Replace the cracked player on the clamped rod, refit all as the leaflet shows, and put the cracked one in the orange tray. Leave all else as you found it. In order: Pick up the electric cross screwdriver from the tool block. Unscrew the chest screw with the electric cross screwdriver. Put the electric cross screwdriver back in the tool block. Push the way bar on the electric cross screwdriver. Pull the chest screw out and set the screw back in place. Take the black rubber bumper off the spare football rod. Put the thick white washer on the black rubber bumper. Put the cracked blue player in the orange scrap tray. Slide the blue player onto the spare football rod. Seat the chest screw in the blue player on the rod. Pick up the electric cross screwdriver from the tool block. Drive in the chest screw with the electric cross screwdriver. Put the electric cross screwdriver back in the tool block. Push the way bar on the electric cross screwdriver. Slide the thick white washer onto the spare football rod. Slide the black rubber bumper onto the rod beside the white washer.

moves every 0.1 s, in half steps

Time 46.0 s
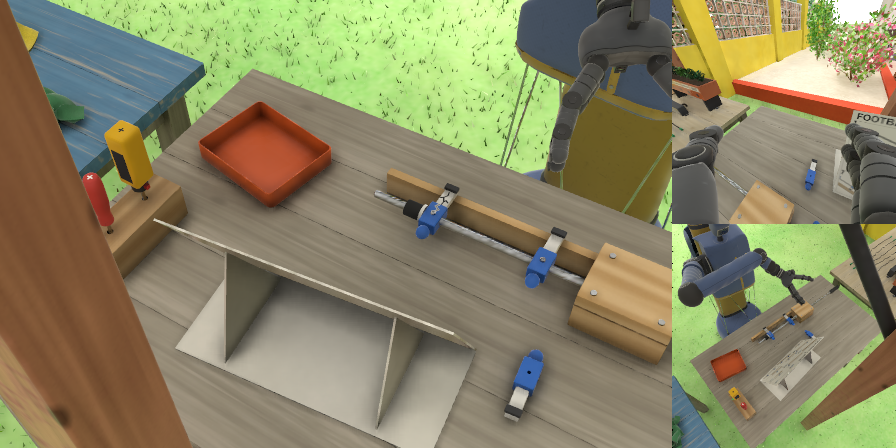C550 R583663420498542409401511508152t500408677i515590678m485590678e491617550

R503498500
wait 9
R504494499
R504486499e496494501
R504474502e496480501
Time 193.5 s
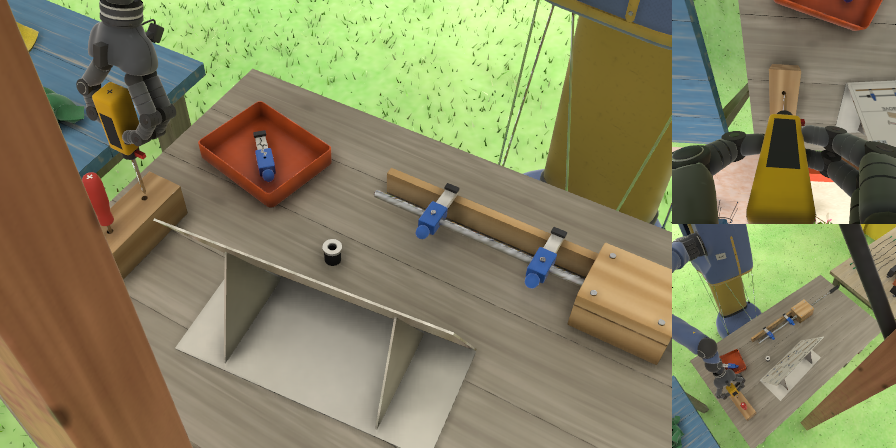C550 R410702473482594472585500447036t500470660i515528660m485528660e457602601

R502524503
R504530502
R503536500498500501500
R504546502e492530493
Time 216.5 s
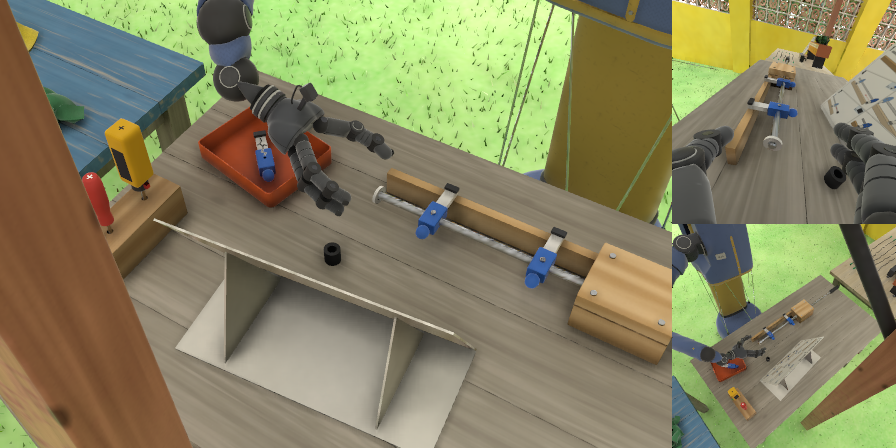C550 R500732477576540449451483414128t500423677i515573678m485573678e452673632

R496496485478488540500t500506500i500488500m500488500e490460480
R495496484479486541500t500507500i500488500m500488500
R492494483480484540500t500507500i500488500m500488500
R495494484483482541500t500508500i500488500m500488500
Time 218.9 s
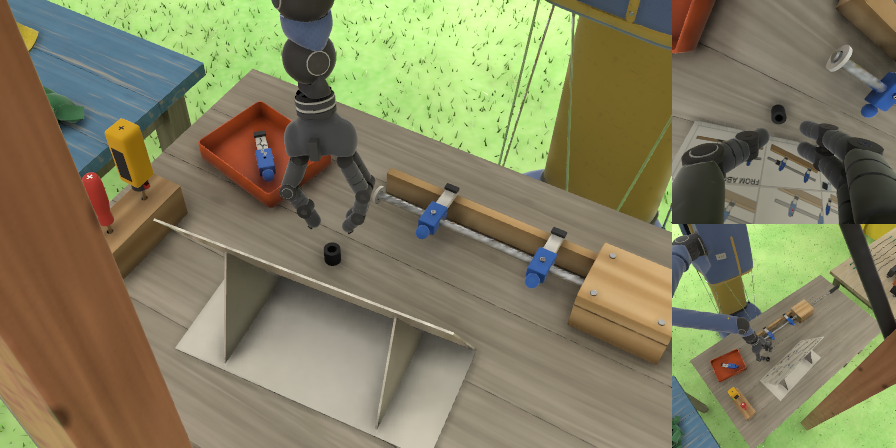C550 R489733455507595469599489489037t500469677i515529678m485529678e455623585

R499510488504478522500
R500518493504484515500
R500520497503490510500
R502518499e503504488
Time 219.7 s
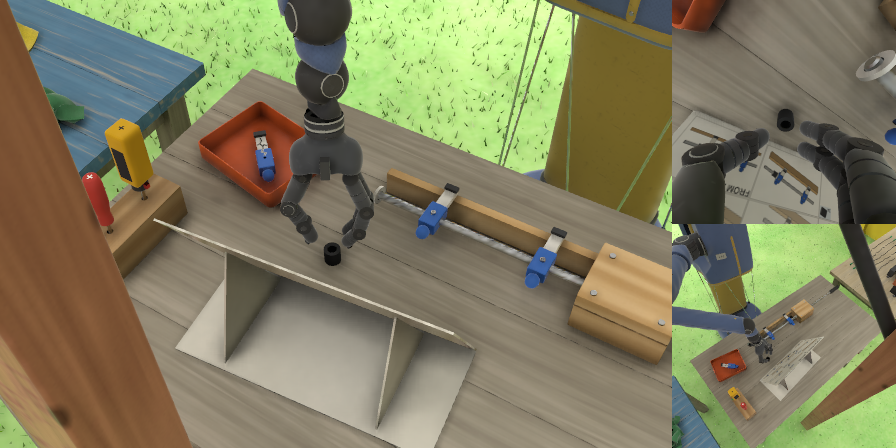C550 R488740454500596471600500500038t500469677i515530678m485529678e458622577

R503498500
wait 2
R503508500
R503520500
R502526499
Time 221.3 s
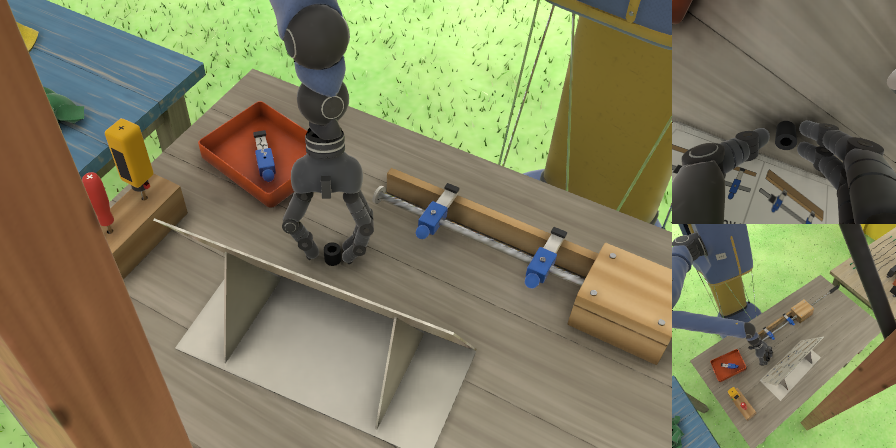C550 R488749453500596471600500500038t500469677i515530678m485529678e458629576

hold
Rt500505500i500496500m500496500
Rt500504500i500496500m500496500
Rt500504500i500496500m500496500
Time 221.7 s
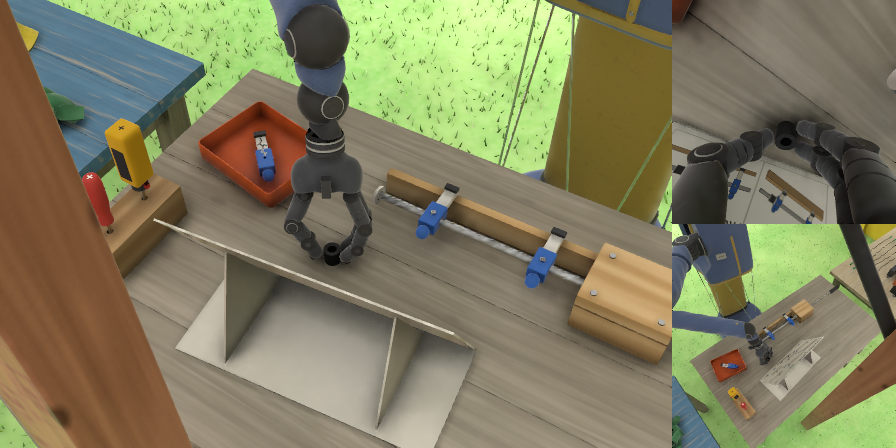C550 R488749453500596471600500500027t500476676i515525678m485525678e458629576

Rt500505500i500496500m500496500
Rt500504500i500496500m500496500
Rt500499500i500496500m500496500
Rt500501500i500499500m500499500
Rt500506498i500498499m500498499
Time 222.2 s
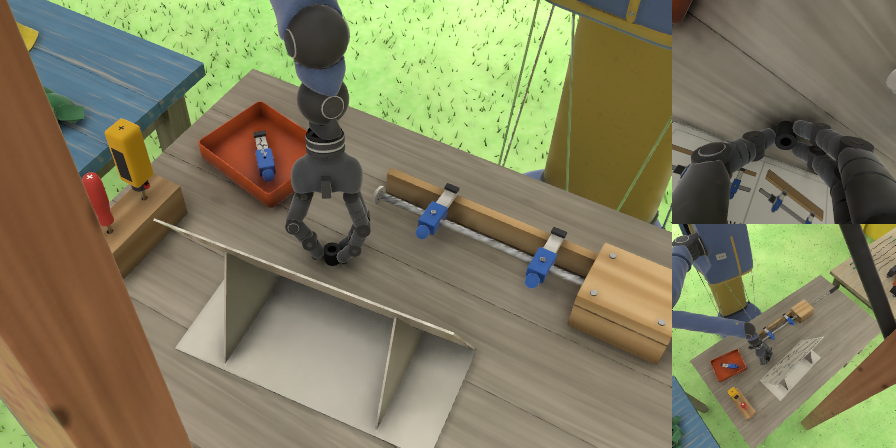C550 R488749453500596471600500500020t500478677i515521678m485521678e458629576

Rt500510496i500496498m500496498
Rt500510496i500494498m500494498
Ri500493498m500493498
hold
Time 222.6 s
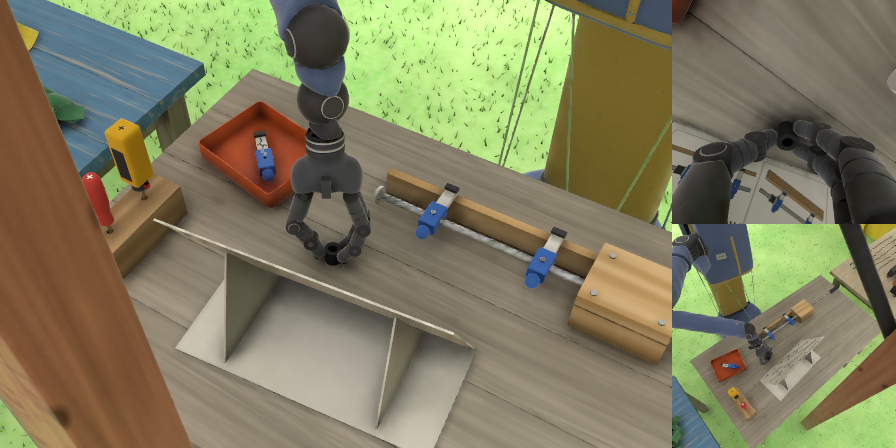C550 R488749453500596471600500500017t500481676i515521678m485521678e458629576

Rm500493498
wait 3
R503480500e501488502
R503464500499502498500
R505456506497514490500
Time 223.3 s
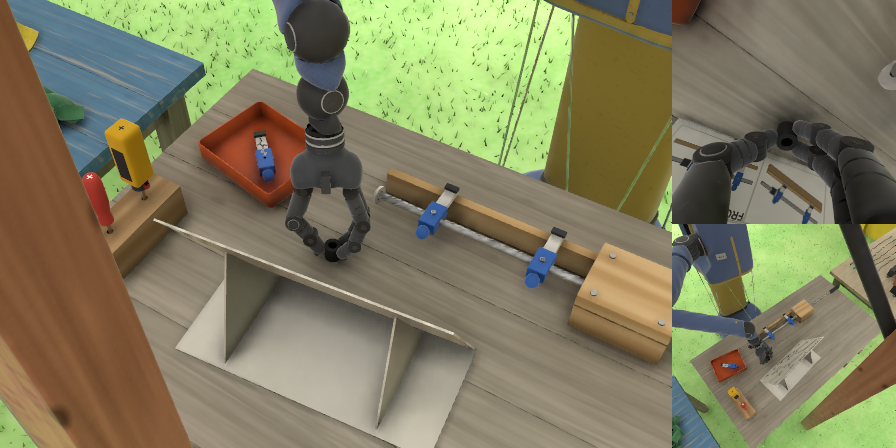C550 R488746453500595470600500500017t500481676i515521678m485521678e458626576

R505460514496526478500
R505466516494534469500
R505476519494538462500
R506480521497540460500e481536565
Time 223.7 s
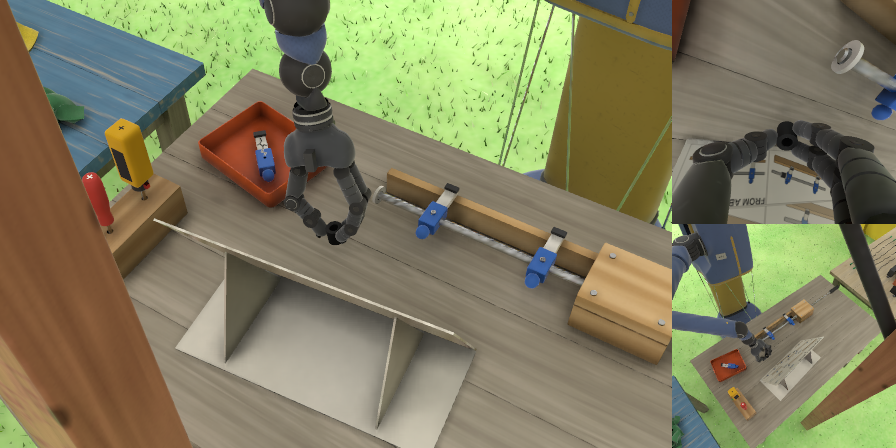C550 R489739457513593465594478476017t500481676i515521678m485521678e453631589

R507480520500540457500
R509480518502540456500
R507484522504538456500
R507486522504536456500
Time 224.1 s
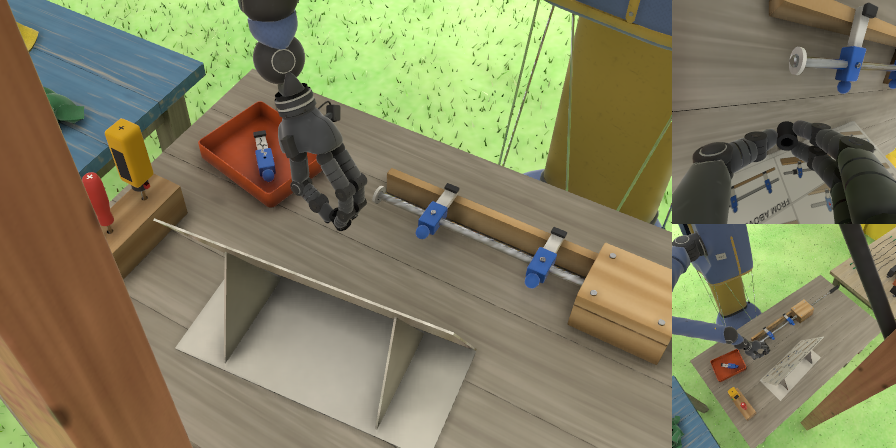C550 R491735461530587460571452449017t500481676i515520678m485521678e450638602

R507490522506536455500
R508492524509536453500e494542552
R508494524510534454500
R509496526510532454500
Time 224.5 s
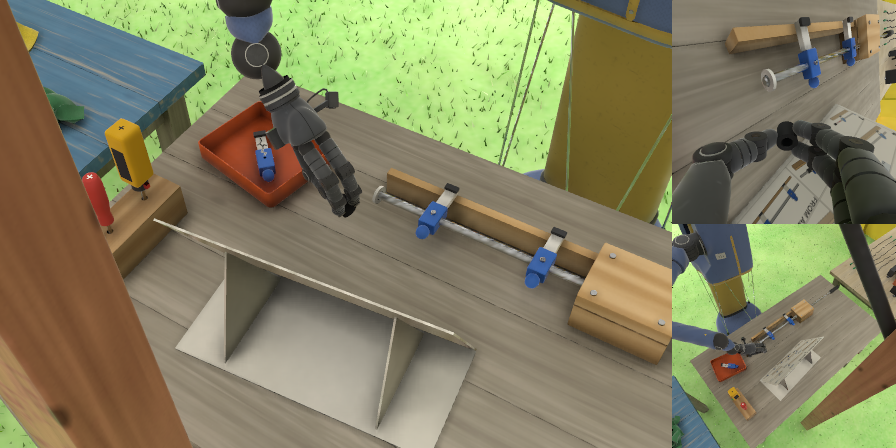C550 R492733466546576455534438429017t500481676i515520678m485521678e449647613

R511500527514530452500
R511498527516528452500
R511500527519528453500
R509500526521526451500
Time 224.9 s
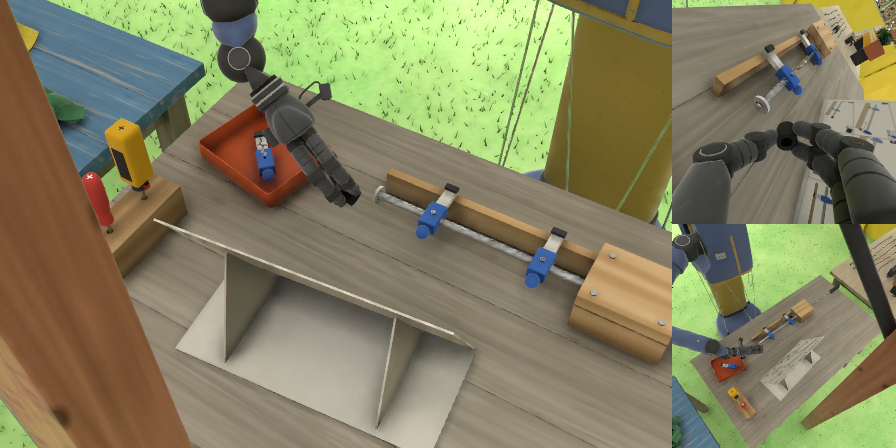C550 R494733472561563452494443418017t500481676i515520678m485521678e449658624

R511500524521522451500
R512502526524520452500e506540528
R511502527525520451500e506540528
R511500527525518451500e508544527
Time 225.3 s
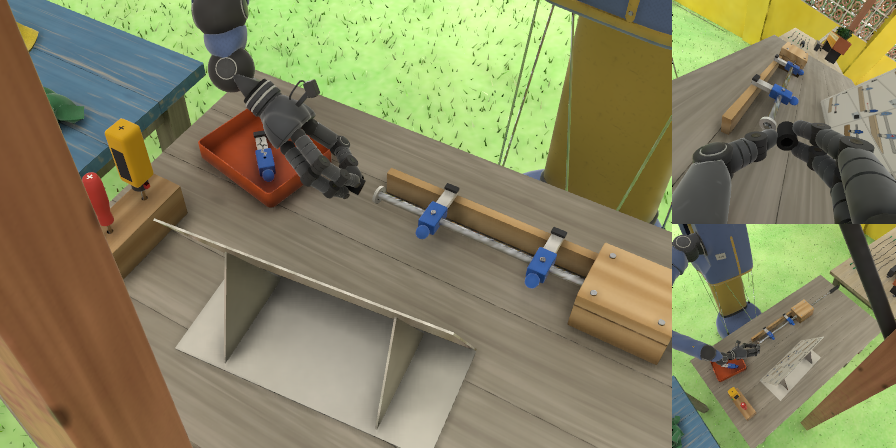C550 R496733478573548451462468413017t500481676i515520678m485521678e450667631

R511500524525516453500
R510506523526512458500
R509510518522508463500
R510520510512504476500
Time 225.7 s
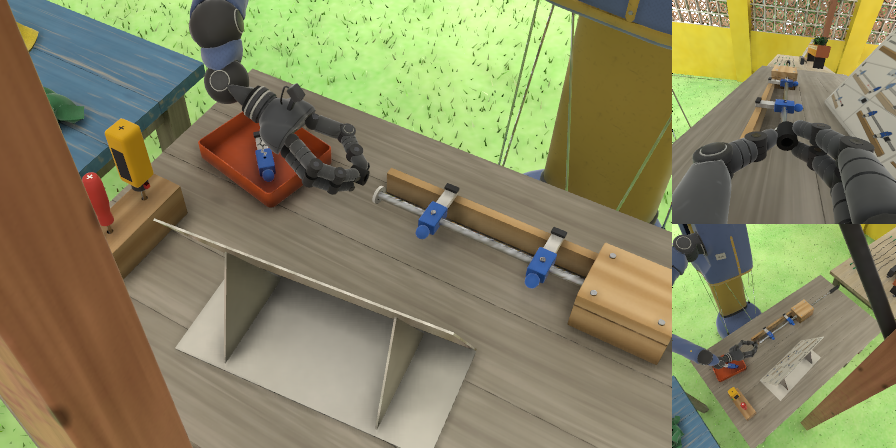C550 R498734483581533451448500414017t500481676i515520678m485521678e452675635

R508530504504502489500
R506530501
R504524499t500507498m500493497
R504514499500500500500
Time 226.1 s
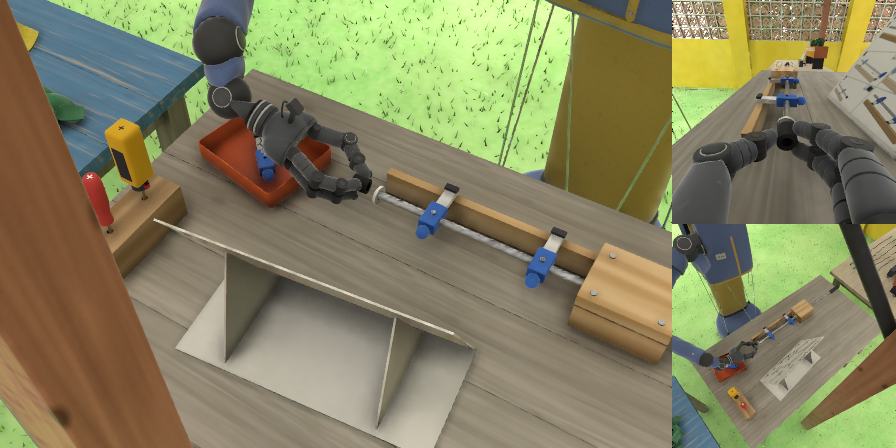C550 R499741483582530451448504415017t500481676i515520678m485520678e453680634

R504508499
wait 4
R503498500
hold
hold
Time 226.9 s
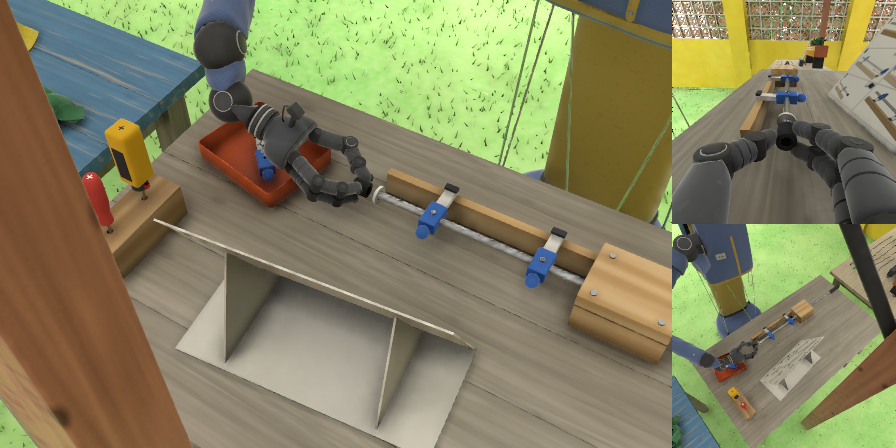C550 R499742483582530451448504415017t500481676i515520678m485520677e453681634

hold
R509496496
R517496492
R517498492
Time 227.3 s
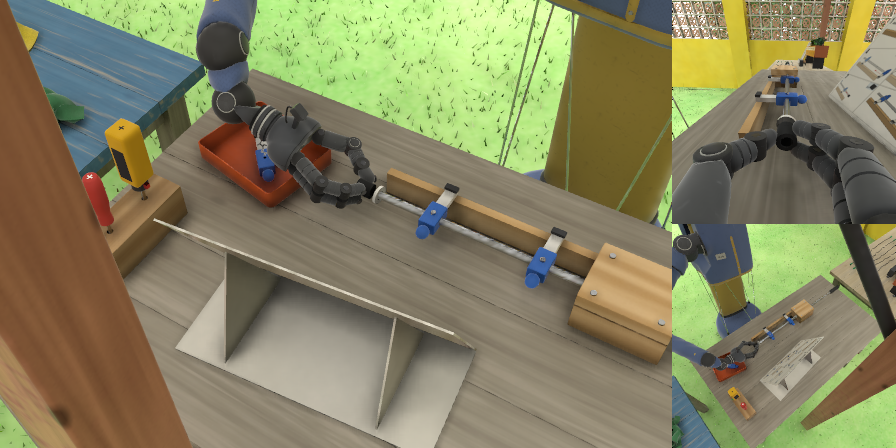C550 R501742482582530451448504415017t500481676i515520678m485520677e454681633

R514498495
R512498496
R509498496
R506496498
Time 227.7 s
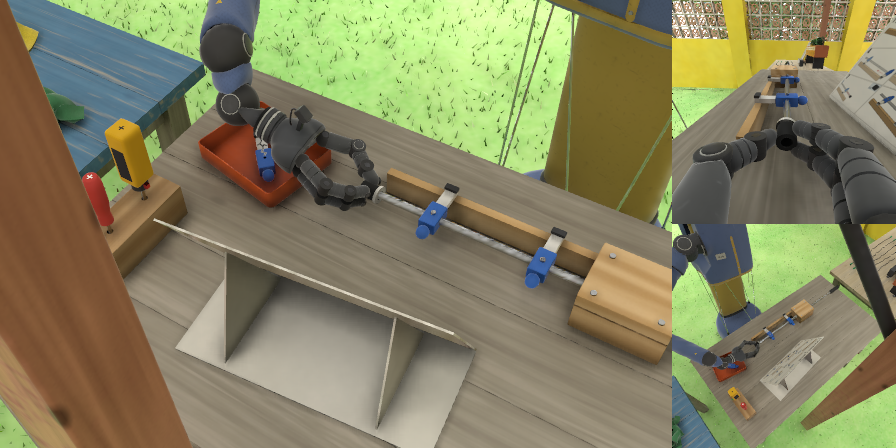C550 R502742481582530451448504415017t500480676i515520677m485520677e454682633

hold
hold
R504498499
hold
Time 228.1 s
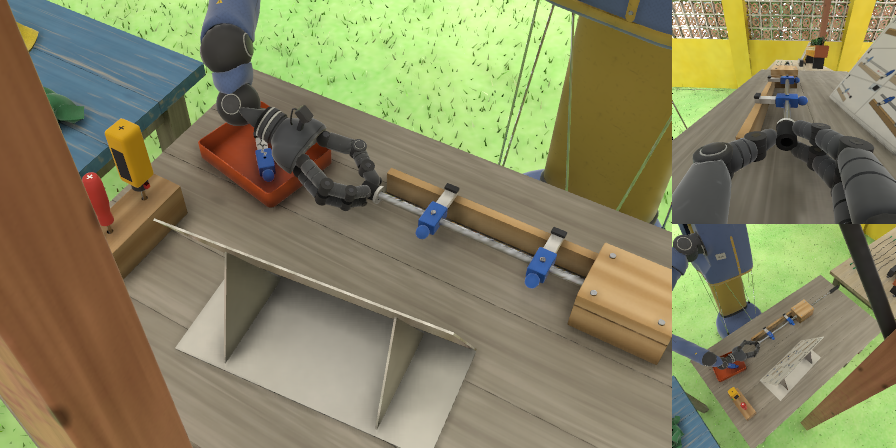C550 R503742481582530451448504415017t500480676i515520677m485520677e454682633

hold
R515496493e497496490
R526496485
R534498479
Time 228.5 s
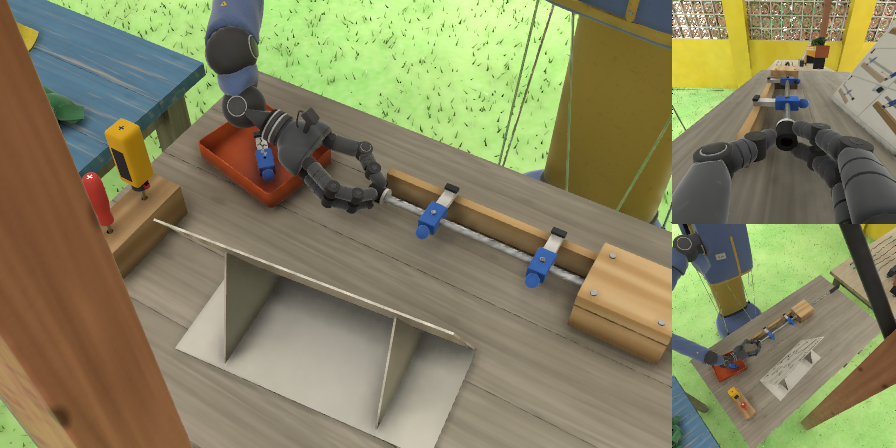C550 R506742479582530451448504415017t500480676i515520678m485520677e454682631

R540498477
R542496476i500494498m500494499
R542496476
R542498476
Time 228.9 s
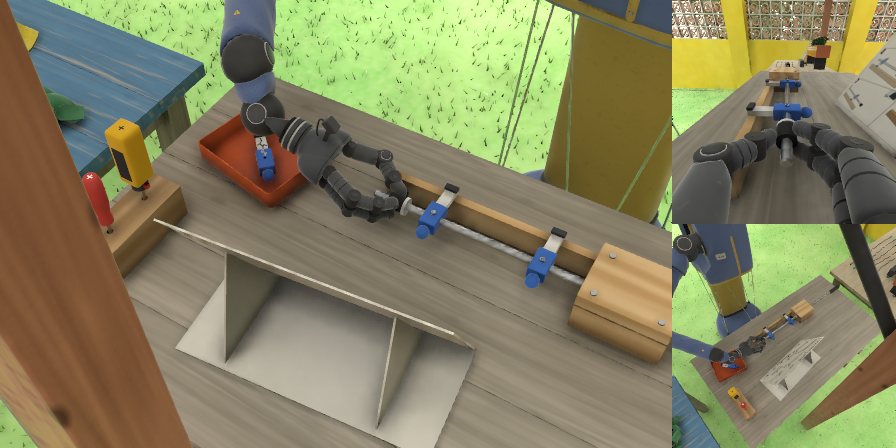C550 R515742473582530451448504415017t500480676i515520677m485520678e454685627

R539498478
R532496483
R522496489
R515498493e498498491
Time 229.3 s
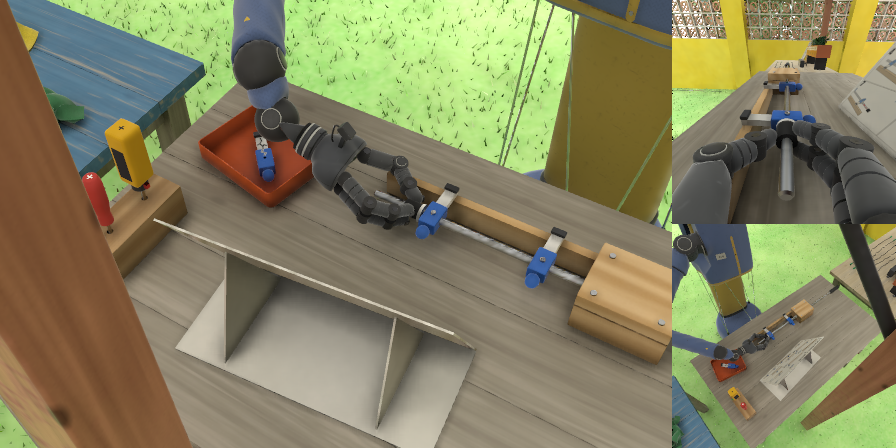C550 R520742470582530451448505415017t500480676i515520677m485520678e455688624

R512498496
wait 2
Rt500506498i500495498m500495498
R503498500t500502499i500498499m500498499
Rt500499500i500501500m500501500
Rt500498500i500502500m500502500
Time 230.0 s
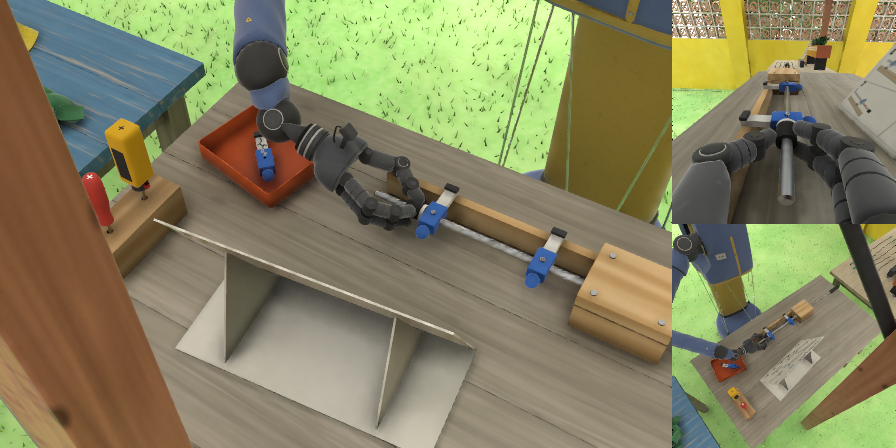C550 R521742470582530451448504415020t500479676i515521677m485521678e455687623

Rt500497500i500503500m500503500
Rt500496500i500504500m500504500
Rt500487500i500514500m500513500
R501496502t500487500i500512500
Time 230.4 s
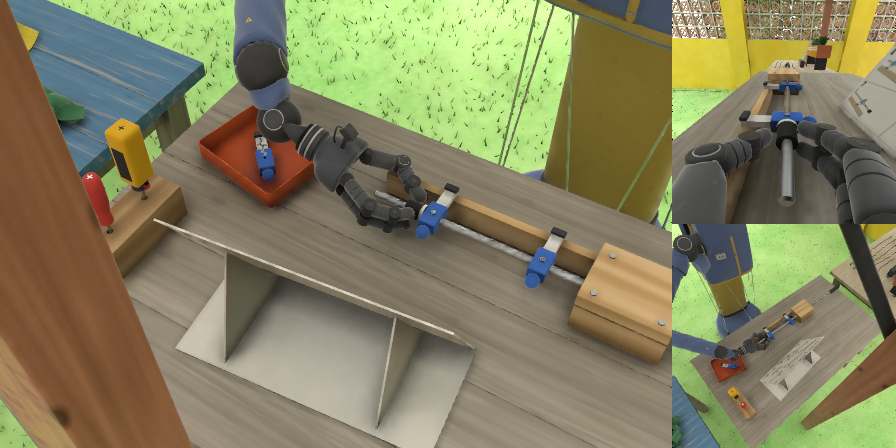C550 R521742470582530451448504415037t500470676i515530677m485530678e455687623

R493496508t500490500i500509501
R484494512
R477490515
R473482518
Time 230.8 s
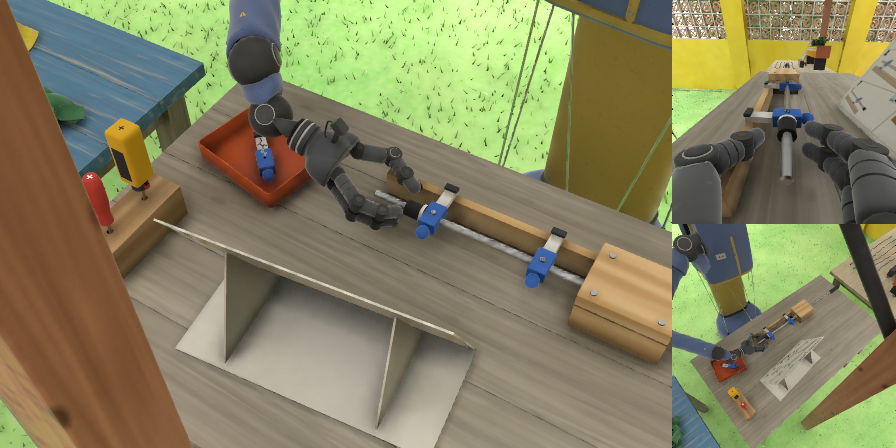C550 R516741473582530451447504415050t500463676i515536678m485535678e454686625

R473464521
R473448521
R473436518
R478428514e492464516
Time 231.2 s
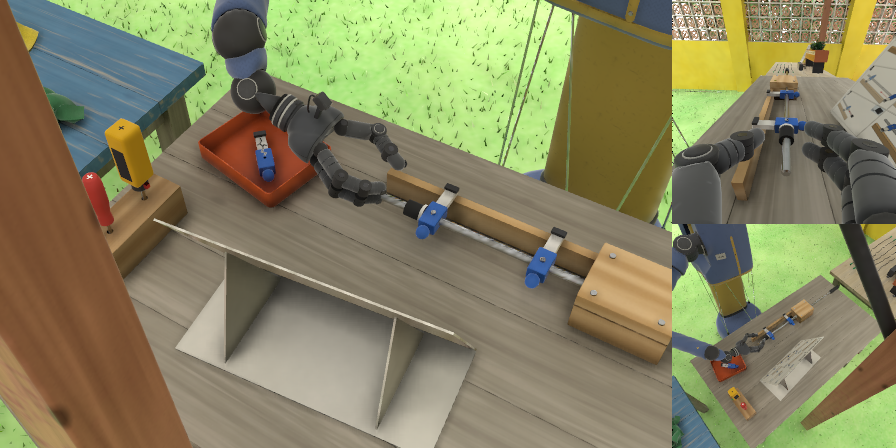C550 R510730477582530451447504415050t500463676i515536678m485535678e453681631

R483424513
R484424512
R486430511
R487436510
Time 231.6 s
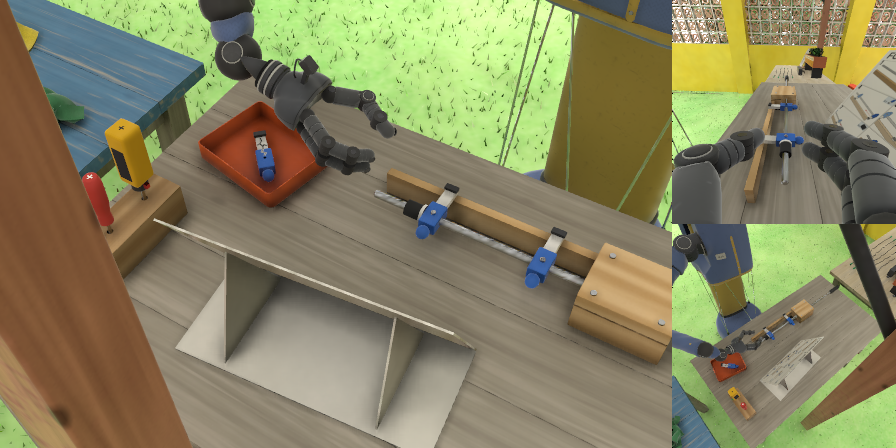C550 R506714479582530451447504415050t500463676i515536678m485535678e452673635

R490448507
R495462506
R500478503
hold
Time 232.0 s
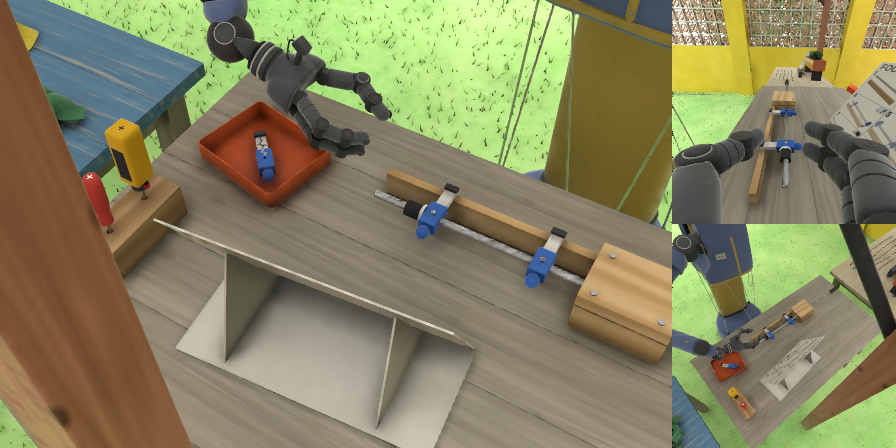C550 R504707480582530451448504415050t500463676i515536678m485535678e452671637

R503496500
hold
R503498500
Re498494497
hold
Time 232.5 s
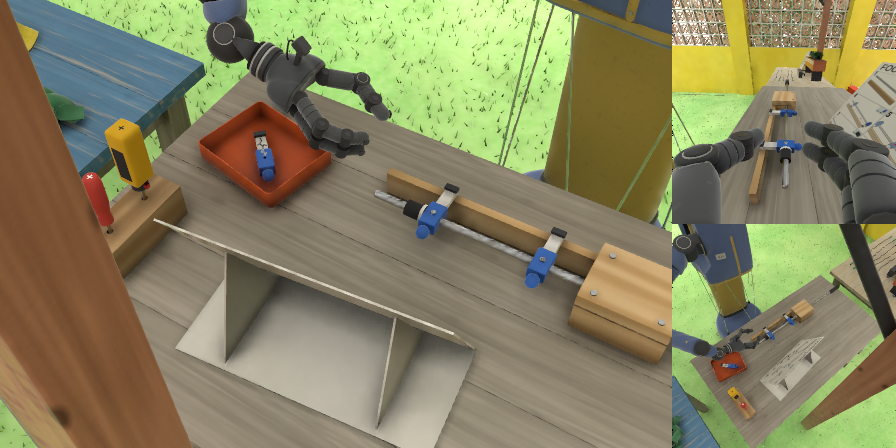C550 R504707480582530451448504415050t500463676i515536678m485535678e451670637

hold
hold
hold
hold
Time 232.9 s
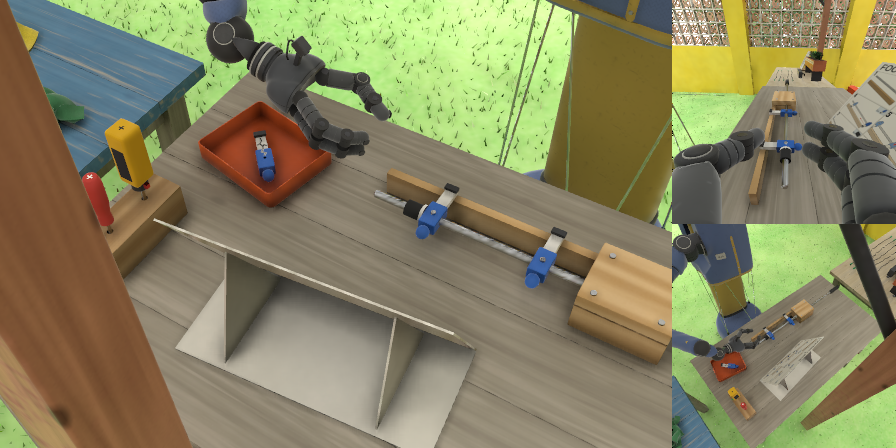C550 R504707480582530451448504415050t500463676i515536678m485535678e451670637

hold
hold
hold
hold
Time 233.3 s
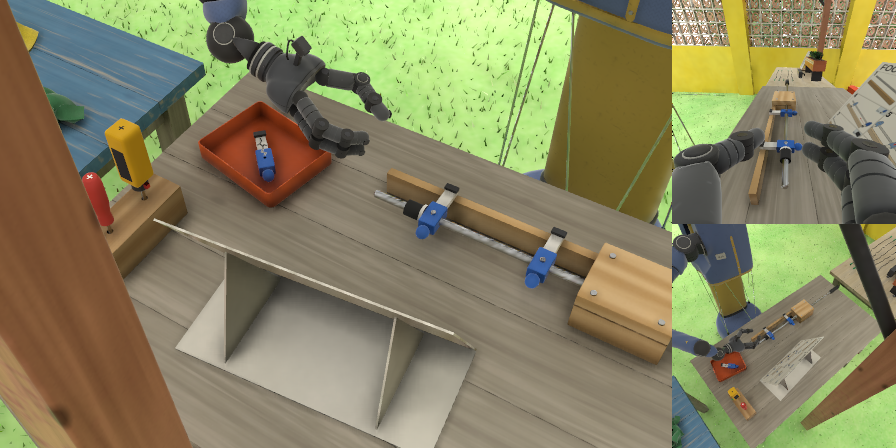C550 R504707480582530451448504415050t500463676i515536678m485535678e451670637

done
